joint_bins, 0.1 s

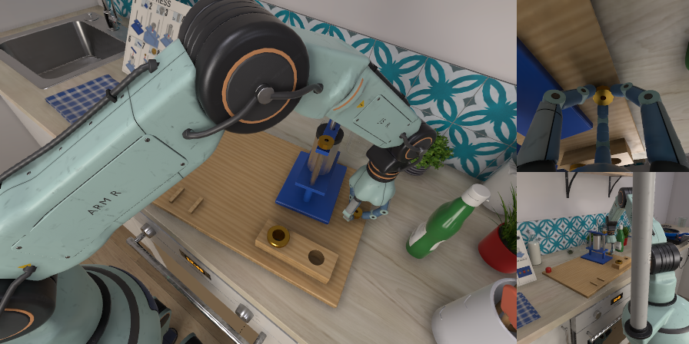R joints 30 45 76 3 54 103, 517 -302 33, 0 0 -100, -71 -71 1, 25, tips 0 -21 146, 18 11 146, -17 10 146. Torso joints 300. Base. Camera 72 -299 590, 54 36 -77, 60 -80 5

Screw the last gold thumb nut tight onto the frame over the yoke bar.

128 124 126 128 133 128 18 128 128 128 128 128 128 128 128 128 128 128 128 128
